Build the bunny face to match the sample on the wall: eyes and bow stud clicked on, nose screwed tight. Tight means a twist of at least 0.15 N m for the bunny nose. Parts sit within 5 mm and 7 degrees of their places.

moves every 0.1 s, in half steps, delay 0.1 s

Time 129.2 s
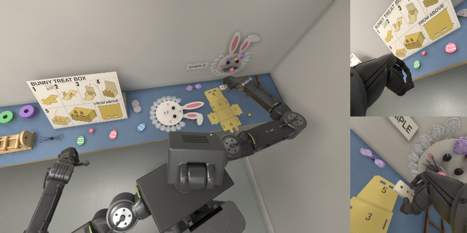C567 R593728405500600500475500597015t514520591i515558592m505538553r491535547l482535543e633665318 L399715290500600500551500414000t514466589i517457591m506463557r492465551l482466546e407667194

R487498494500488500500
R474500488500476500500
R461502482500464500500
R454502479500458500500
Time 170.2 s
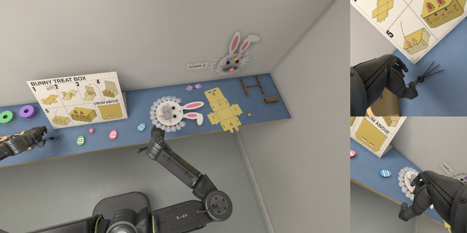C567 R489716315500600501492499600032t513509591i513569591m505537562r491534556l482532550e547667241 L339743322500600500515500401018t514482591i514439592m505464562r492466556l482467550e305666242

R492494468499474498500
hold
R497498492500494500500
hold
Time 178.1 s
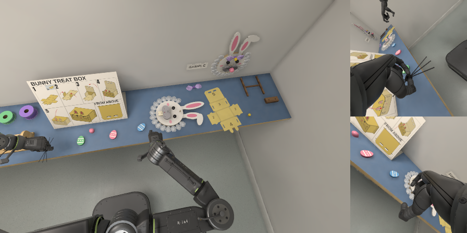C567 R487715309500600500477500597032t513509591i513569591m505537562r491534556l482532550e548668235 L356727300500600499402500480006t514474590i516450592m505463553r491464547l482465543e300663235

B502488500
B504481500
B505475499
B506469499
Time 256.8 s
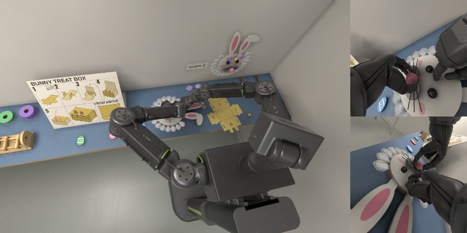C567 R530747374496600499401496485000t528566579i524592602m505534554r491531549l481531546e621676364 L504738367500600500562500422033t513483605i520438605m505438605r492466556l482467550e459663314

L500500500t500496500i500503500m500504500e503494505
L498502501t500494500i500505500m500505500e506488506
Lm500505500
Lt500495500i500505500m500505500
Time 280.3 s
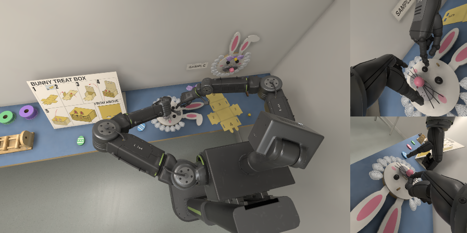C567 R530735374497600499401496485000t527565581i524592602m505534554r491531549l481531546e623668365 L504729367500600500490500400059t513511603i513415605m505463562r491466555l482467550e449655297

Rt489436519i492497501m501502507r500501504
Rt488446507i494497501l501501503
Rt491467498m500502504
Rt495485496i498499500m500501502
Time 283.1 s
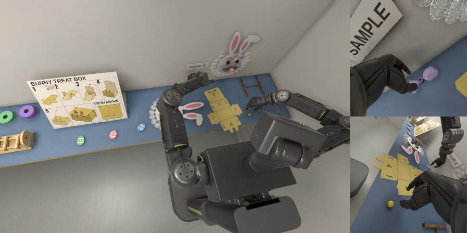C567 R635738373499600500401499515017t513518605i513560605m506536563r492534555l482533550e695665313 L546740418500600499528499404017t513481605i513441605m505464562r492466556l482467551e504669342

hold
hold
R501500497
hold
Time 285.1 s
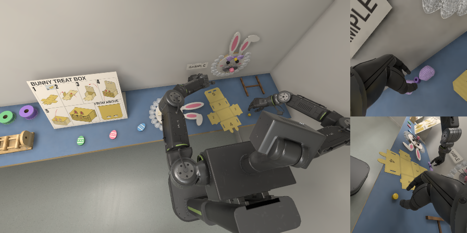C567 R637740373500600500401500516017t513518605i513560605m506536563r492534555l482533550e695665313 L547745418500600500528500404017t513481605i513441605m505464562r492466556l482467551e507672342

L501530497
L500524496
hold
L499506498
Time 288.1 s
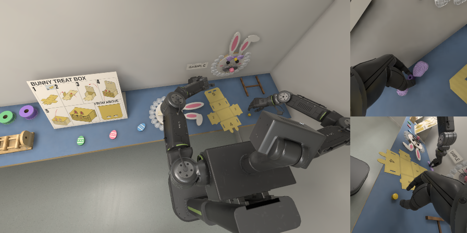C567 R637739373500600500401500516017t513518605i513560605m506536563r492534555l482533550e695665313 L548748418500600500528501404003t513472604i513449605m506463554r492467549l482467544e508675342

L499458498
L498456497
L498464497
Lr500499499l500499499
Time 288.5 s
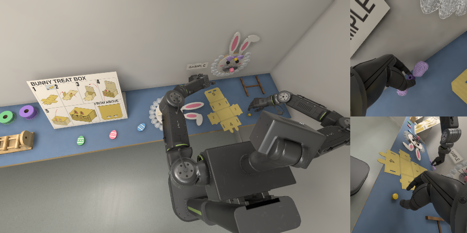C567 R637739373500600500401500516017t513518605i513560605m506536563r492534555l482533550e695665313 L548742419500600501528501404004t513472604i513449605m506462553r492466548l482466543e506671342

hold
hold
hold
L493498488500510500500r499499500
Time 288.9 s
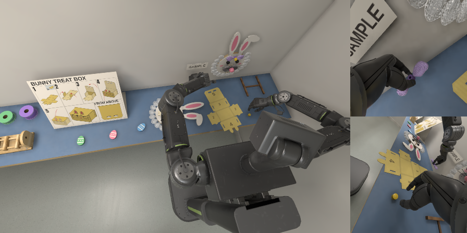C567 R637739373500600500401500516017t513518605i513560605m506536563r492534555l482533550e695665313 L548741418500600500528501404004t513472604i513449605m506462553r492465547l482465543e506671342

L487496475500522500500
L481496465500536500500
L477494455500544500500e433480487
L475494452500548500500e431478484
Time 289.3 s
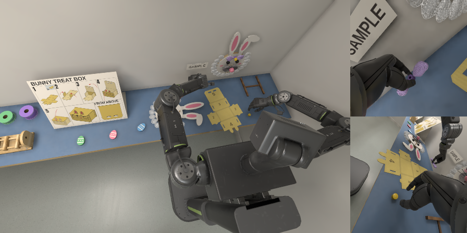C567 R637739373500600500401500516017t513518605i513560605m506536563r492534555l482533550e695665313 L546741415499600501517501401004t513472604i513449605m506462553r491464547l482465543e501669341

L474494450500550500500e431476479
L473494449500552500500
L473494449498554501500
L473494449498554501500
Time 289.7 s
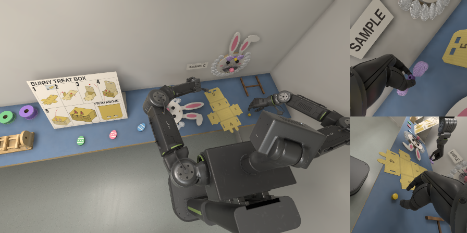C567 R637739373500600500401500516017t513518605i513560605m506536563r492534555l482533550e695665314 L542740407499600501486501401004t513472604i513449605m506462553r491464547l482465543e487665337

L474492450498552501500
L474494450500552500500
L476492449500552500500
L473494449500552500500e462470477
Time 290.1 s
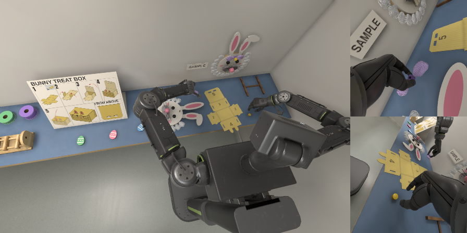C567 R637739373500600500401500516017t513518605i513560605m506536563r492534555l482533550e695665314 L539739401498600501462501407004t513472604i513449605m506462553r491464547l482465543e481663333

L473494449500552500500
L474494450500552500500
L474492450500552500500e463496474
L474492450500552500500
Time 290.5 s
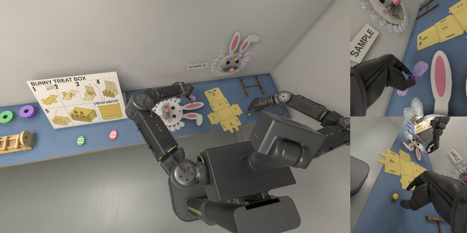C567 R637739373500600500401500516017t513518605i513560605m506536563r492534555l482533550e695665313 L535738392498600502436501423004t513472604i513449605m506462553r491464547l482465543e473658328

L474492450499552498500
L474494450499554498500
L476494449499554498500
L476494449500554500500
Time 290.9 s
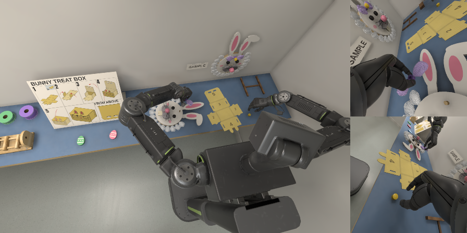C567 R637739373500600500401500516017t513518605i513560605m506536563r492534555l482533550e695665313 L531737386499600502419500441004t513472604i513449605m506462553r491464547l482465543e468660324

L474494450500552500500
L474494450500552500500
L474496450502552499500
L474496450501552497500
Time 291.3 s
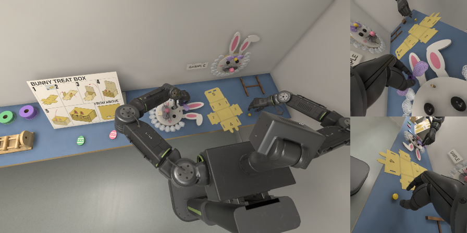C567 R637739373500600500401500516017t513518605i513560605m506536563r492534555l482533550e695665313 L528737378499600503406500466004t513472604i513449605m506462553r491464547l482465543e462665318

L475500452499550498500e487520482
L478508457500544500500e490512487
L482514467500536500500
L488514477500524500500
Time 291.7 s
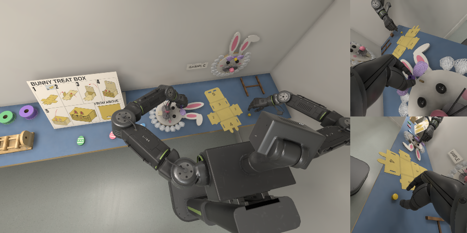C567 R637739373500600500401500516017t513518605i513560605m506536563r492534555l482533550e695665313 L524737371500600504400501491004t513472604i513449605m506462553r491464547l482465543e459668315

hold
hold
hold
hold
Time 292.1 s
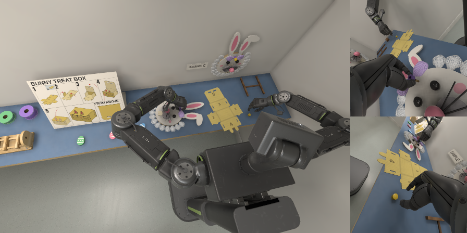C567 R637739373500600500401500516017t513518605i513560605m506536563r492534555l482533550e695666313 L523738369501600503400501499004t513472604i513449605m506462553r491464547l482465543e459670314

hold
L499502498500502500500
L497506499499506498500
L497510499499508498500
L496514498
L498516497
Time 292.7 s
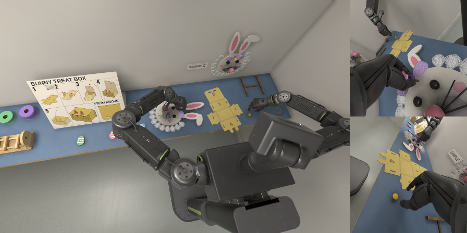C567 R637739373500600500401500516017t513518605i513560605m506536563r492534555l482533550e695666313 L523740370501600503400501502004t513472604i513449605m506462553r491464547l482465543e459671315

L499514498
L499514498
L499514498
L499514498
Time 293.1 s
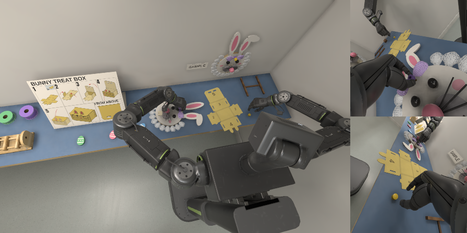C567 R637739373500600500401500516017t513518605i513560605m506536563r492534555l482533550e695666313 L523742370502600503400502503004t513472604i513449605m506462553r491464547l482465543e460673315

L499514498
L499514498
L499514498
L499512498
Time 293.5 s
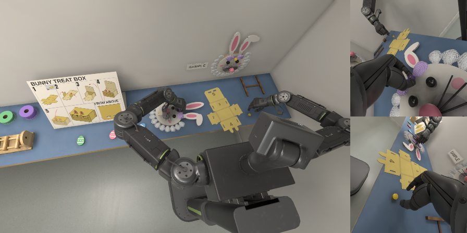C567 R637739373500600500401500516017t513518605i513560605m506536563r492534555l482533550e695666313 L523744370502600503400502503004t513472604i513449605m506462553r491464547l482465543e460674315

hold
L499498498
hold
hold
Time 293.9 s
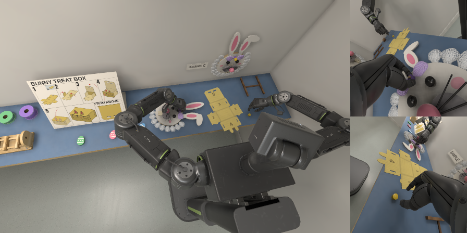C567 R637739373500600500401500516017t513518605i513560605m506536563r492534555l482533550e695666313 L523745370502600503400501503004t513472604i513449605m506462553r491464547l482465543e460674315

hold
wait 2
L500500496t501490497i501510497
Lt500496499i500504499
Lt500501500i500499500
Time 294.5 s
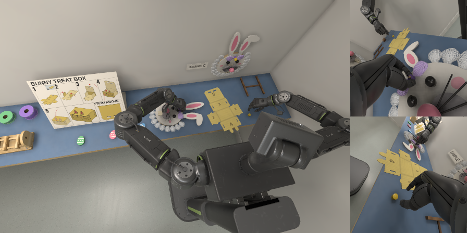C567 R637739373500600500401500516017t513518605i513560605m506536563r492534555l482533550e695666313 L523745370502600503400501503004t513472604i513449605m506462553r491464547l482465543e460674315

Lt500501500i500499500
Lt500502500i500498500
Lt500502500i500498500
Lt500505500i500495500m500500501r500500501l500500501
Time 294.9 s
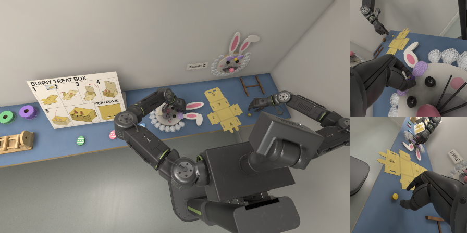C567 R637739373500600500401500516017t513518605i513560605m506536563r492534555l482533550e695666313 L523745369502600503400501503006t513473604i513447606m506462553r491464547l482465543e460674315

L499498498t500506500m500502503l500501503
L499492498t500507500i500495500m500502504r500502505
L499482498m500501506r500501503l501502504
L499470498t500501500i500500499m500500505l500501502
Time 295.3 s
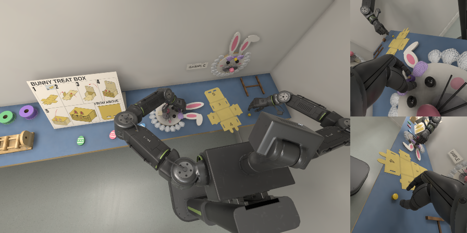C567 R637739373500600500401500516017t513518605i513560605m506536563r492534555l482533550e695666313 L523745369502600503400501503013t513479604i513442606m506464555r491465549l481466545e460674315

L498458497t500499500i500501500m500499505r500501503
L498444497t500498500l500500501
L498438497i500501500
L499450498r500500502l501500501
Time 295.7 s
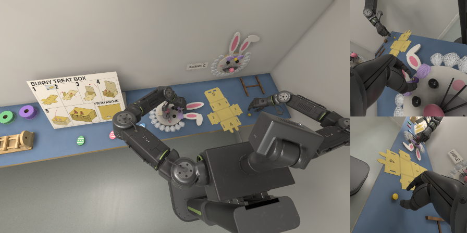C567 R637739373500600500401500516017t513518605i513560605m506536563r492534555l482533550e695666313 L523738369502600503400501503014t513479604i513442606m506463562r491467553l481467547e459671314

Ll501500501
Ll501500501
Lr500500501l500500501
Ll500500502
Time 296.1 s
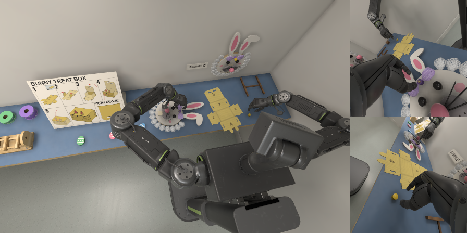C567 R637739373500600500401500516017t513518605i513560605m506536563r492534555l482533550e695666313 L523733370502600503400501503013t513479604i513443605m506463562r491466555l482467548e458669314

hold
R498500497
R499510491
R499522487
R498532485
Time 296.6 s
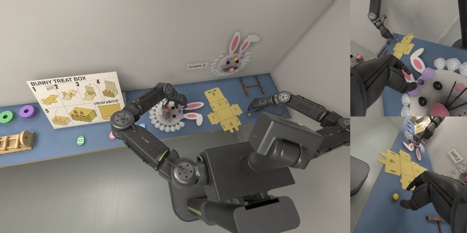C567 R637741372500600500401500516017t513518605i513560605m506536563r492534555l482533550e695666313 L523733370502600503400501503013t513479604i513443605m506463562r491467555l482467550e458669314

R498536485
R497536488
R499532491
R499528494
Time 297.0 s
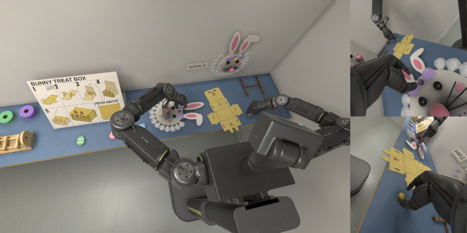C567 R637746370500600500401500516017t513518605i513560605m506536563r492534555l482533550e695667314 L523733370502600503400501503013t513479604i513443605m506463562r491467555l482467550e458669314

R500522496
hold
R499508498
hold
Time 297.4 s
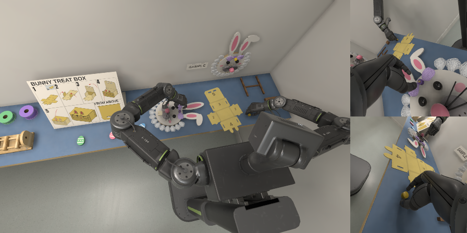C567 R637749370500600500401500516017t513518605i513560605m506536563r492534555l482533550e694668315 L523733370502600503400501503013t513479604i513443605m506463562r491467555l482467550e458669314

hold
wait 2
Rt500506500i500496500
hold
Ri500495500
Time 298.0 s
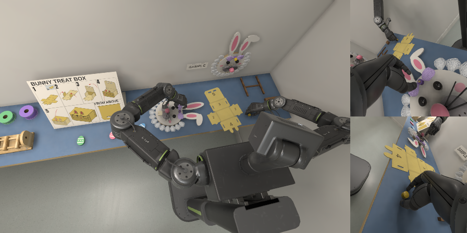C567 R637750370500600500401500516016t513519605i513559605m506536563r492534555l482533550e694668315 L523733370502600503400501503013t513479604i513443605m506463562r491467555l482467550e458669314

Rt500505500i500495500
Rt500504500i500495500
Rt500504500i500495500
Ri500498500
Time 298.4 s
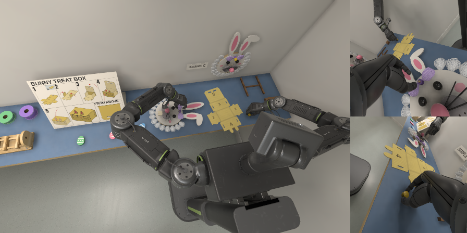C567 R637750370500600500401500516007t513526605i513553606m506536563r492534555l482533550e694668315 L523733370502600503400501503013t513479604i513443605m506463562r491467555l482467550e458669314

Rt500505499i501496499m500500499
Rt500509497i501491497m500500497r500500498l500500498
Rt501511496i502489496l501500498
Rt501512496i502489496m500500497r500500497
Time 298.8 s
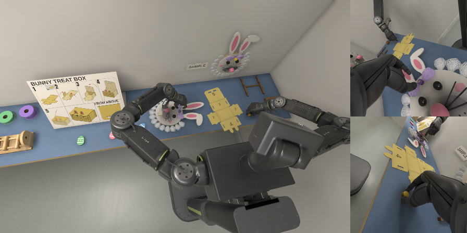C567 R637750370500600500401500516005t513527605i513552605m506536562r492534555l482533550e694668315 L523733370502600503400501503013t513479604i513443605m506463562r491467555l482467550e458669314

Rm500500497l501501498
Rt501511497r500500498l501500498
Rm500500497r500500498
Rr500500498l500500498
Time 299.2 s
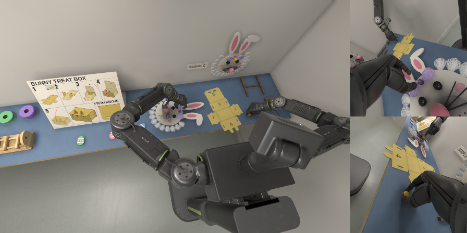C567 R637750370500600500401500516004t513527604i514551605m506536558r492534552l483533547e694668315 L523733370502600503400501503013t513479604i513443605m506463562r491467555l482467550e458669314

hold
Ri501490497m500500497r500500498l500500498
R499494498
R499486498r500501498l500501498
R499478498
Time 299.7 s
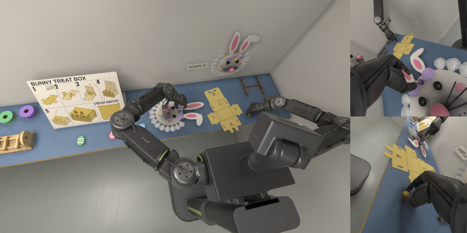C567 R637750370500600500401500516004t513528604i513552605m506536554r492533550l482533545e694668315 L523733370502600503400501503013t513479604i513443605m506463562r491467555l482467550e458669314

R498470497m500501499
R498464497
R498456497r500501499l500501499
R499460498
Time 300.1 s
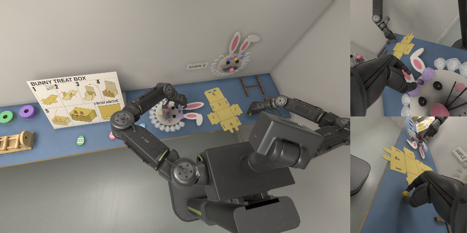C567 R637745370500600500401500516004t513528604i513552605m506537553r492534548l482534543e695667313 L523733370502600503400501503013t513479604i513443605m506463562r491467555l482467550e458669314

R499472498
hold
hold
hold
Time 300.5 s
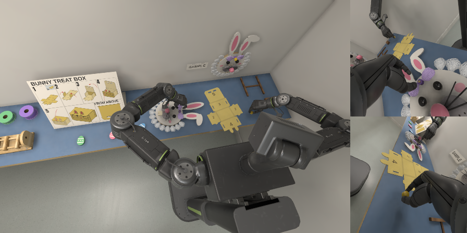C567 R637741370500600500401500516004t513528604i513552605m506537553r492535547l482535543e695666312 L523733370502600503400501503013t513479604i513443605m506463562r491467555l482467550e458669314

hold
R468498498 L492472495500494500500e494484494
R435496498 L485450491500486500500e484470482
R398494500 L471442483500474500500e469464461
R375492500500498500500 L458454474500462500500e460468447
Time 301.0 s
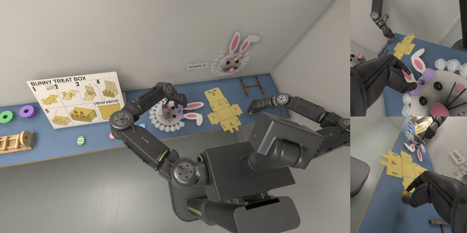C567 R634741370500600500401500516004t513528604i513552605m506537553r492535547l482535543e695666314 L522730369501600503400501500013t513479604i513443605m506463562r491467555l482467550e457667312

R362492501 L450470470500454500500e459472434
R356492500 L447480467497450499500
R355492498e441502602 L447486467497450499500
R354492499 L447488467497450499500
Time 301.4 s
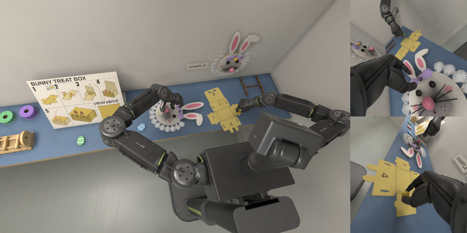C567 R614740370500600499401501515004t513528604i513552605m506537553r492535547l482535543e689668325 L516724365500600503402501479013t513479604i513443605m506463562r491467555l482467550e451662303

R355492498 L447488467500450500500
R355492498500498500500 L447488467500448500500
R354492496 L447488467500448500500
R354492499 L448488466499448498500
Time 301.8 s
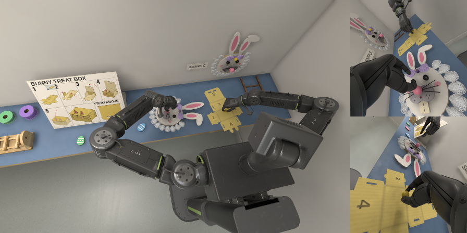C567 R589739370501600499401501514004t513528604i513552605m506537553r492535547l482535543e674668345 L506722360500600502414501450013t513479604i513443605m506463562r491467555l482467550e445660287

R354492499 L448488466499448498500
R354492499e380512577 L448488466499448498500
R355492501503498501500e375510568 L448488469498450501500
R356494500e372510559 L448488469498450501500
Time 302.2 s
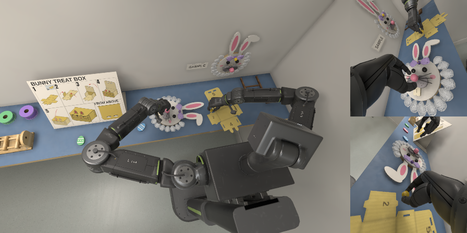C567 R569738370501600499401501514004t513528604i513552605m506537553r492535547l482535543e661670355 L499721355500600502429501430013t513479604i513443605m506463562r491467555l482467550e443661278

R356494500e368510549 L448488469498450501500
R356494500e366514538 L449488468500448500500
R358494499501500502500e367514529 L449488468500448500500
R363496500e368514519 L449488468500448500500
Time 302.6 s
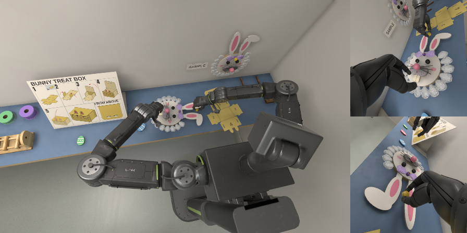C567 R546738370501600499401501513004t513528604i513552605m506537553r492535547l482535543e640671363 L491719351500600501450501413013t513479604i513443605m506463562r491467555l482467550e442662267

R382506500e388518509 L449488468498448501500
R408514500e405516503 L449488468498448501500
R443514500e442518498 L448488469500448500500
R472510501e468508498 L449488468500448500500
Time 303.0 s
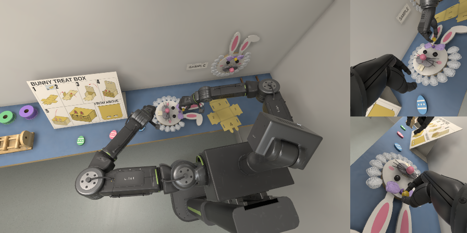C567 R525739369501600499401501513004t513528604i513552605m506537553r492535547l482535543e619674365 L481718345500600500480500402013t513479604i513443605m506463562r491467555l482467550e443665254

Re487506498 L449488468500450500500
L452488469500450500500
L454488472498456501500
L462490477497462499500
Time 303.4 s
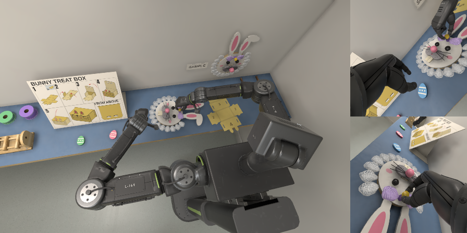C567 R523740369501600500401501513004t513528604i513552605m506537553r492535547l482535543e618675365 L474716341500600501504501400013t513479604i513443605m506463562r491467555l482467550e444667248

L475494483498474501500
hold
Rt502510497i501489497r499501499
L501498497500498500500
